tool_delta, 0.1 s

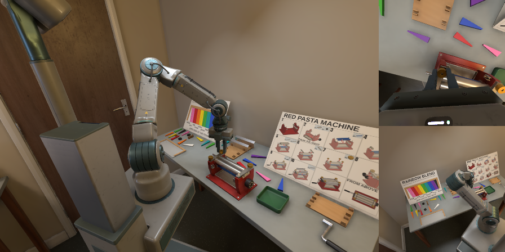R 106 467 760, -1 100 0, 85 1 -53, 22. Base. Camera 1371, -5 38 92, 99 13 0

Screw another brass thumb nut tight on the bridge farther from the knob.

R501498499500500499478 B500500500
